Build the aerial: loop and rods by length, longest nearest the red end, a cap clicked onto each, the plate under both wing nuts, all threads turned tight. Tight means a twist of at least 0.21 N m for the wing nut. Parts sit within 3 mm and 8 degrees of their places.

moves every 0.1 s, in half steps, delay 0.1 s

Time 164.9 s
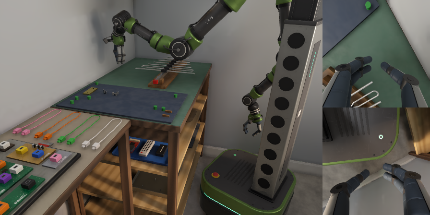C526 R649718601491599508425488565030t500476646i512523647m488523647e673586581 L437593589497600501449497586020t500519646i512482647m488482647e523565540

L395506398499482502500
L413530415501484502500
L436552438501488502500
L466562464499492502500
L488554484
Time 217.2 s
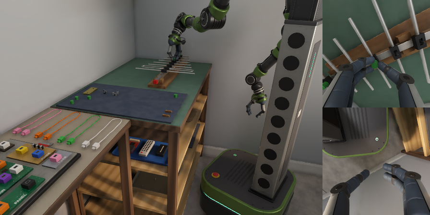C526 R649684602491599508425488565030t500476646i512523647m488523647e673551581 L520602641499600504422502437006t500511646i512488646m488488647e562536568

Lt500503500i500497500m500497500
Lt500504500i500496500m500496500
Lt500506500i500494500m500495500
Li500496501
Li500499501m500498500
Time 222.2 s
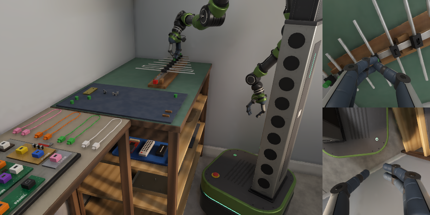C526 R649683601491599508425488565030t500476646i512523647m488523647e672551581 L521599641500600501423500437000t500502643i512495647m488494647e562533571

hold
L504538493
L503528495
L505518495
L505508497
L504498499
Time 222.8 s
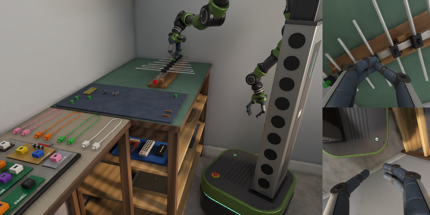C526 R649684601491599508425488565030t500476646i512523647m488523647e672551581 L521600641500600501423501437000t500502643i512495647m488493647e562533571

L504490499
L504484499
L503484497
Lt500497499i500505498m500504498
hold
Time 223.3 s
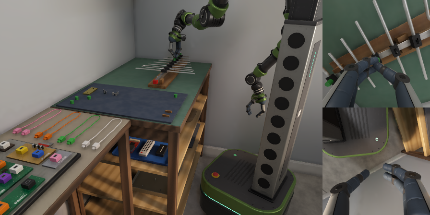C526 R649684602491599508425488565030t500476646i512523647m488523647e673551581 L522598642501600500422501437000t500502644i512496647m488495646e562533571

hold
Lt500497499
Li500504498
L501498498t500499499i500503498m500502499
Lt500501500i500502499m500501500
L501498498t500500501
Lt500499500m500502499
Lt500499500m500502499
Lt500500499i500502499m500501499
Lt500500499
Lt500499500
Lt500498500i500503499m500502499
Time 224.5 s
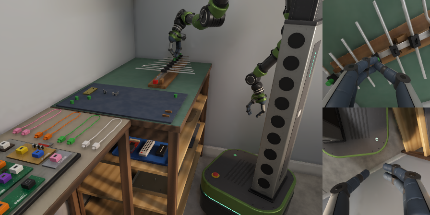C526 R649684602491599508425488565030t500476646i512523647m488523647e673551581 L522597642501600500422501437000t500503644i512496647m488495646e562533571

L501496498
L499486496t500499500
L496476491i500502499m500501500
L481476468t500504500i500498499m500498500
L466484439t500511501i500492500m500492500
L448494408t500515501i500487500m500489500
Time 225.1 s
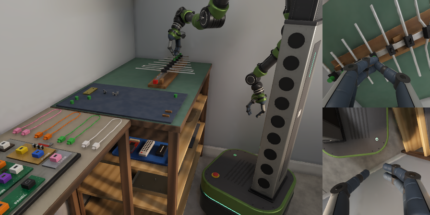C526 R649684602491599508425488565030t500476646i512523647m488523647e673551581 L520594639501600500422501437000t500505644i512495647m488493646e562535569

L434498388t500512501m500490500
L425500375
L422498372499502502500
L422498370
L424498371
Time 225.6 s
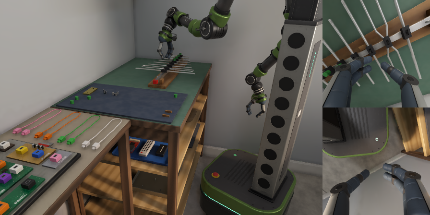C526 R649684602491599508425488565030t500476646i512523647m488523647e673551581 L504593613501600501422501437019t500519646i512482647m488483646e561545551

L424500371
L424500371
L424500371
L425498375
L431498385
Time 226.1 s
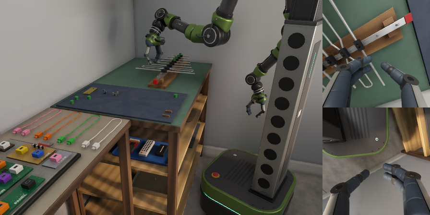C526 R649684602491599508425488565030t500476646i512523647m488523647e673551581 L487593584501600501422501438019t500519646i512482647m488482646e561550536

L440498399499502502500
L455500420
L468498442
L482498466
hold
